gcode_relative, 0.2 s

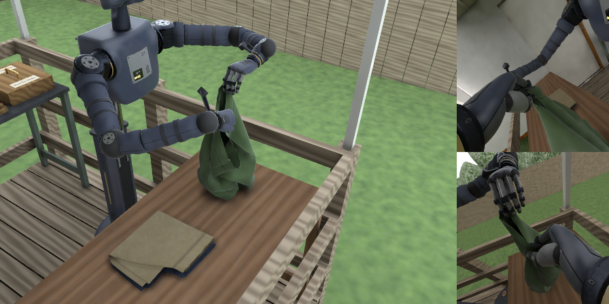R 516 -64 415, -64 47 -60, 59 81 0, 0, tips 15 41 124, 21 50 126, 5 48 126, -12 47 122, -28 49 109. L 504 45 481, -13 -47 -87, 25 84 -49, 0, tips 17 -56 118, 24 -60 126, 4 -55 125, -13 -51 121, -28 -53 110. Base. Camera 1187 -1194 1224, -39 71 -59, 87 49 2

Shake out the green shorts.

T1 G91 G1 X3.8 Y-2.6 Z13.1 A-1.9 B-3.0 C1.3 S0.0
T2 G91 G1 X-2.4 Y0.1 Z-5.4 A-2.2 B1.2 C3.0 S0.0
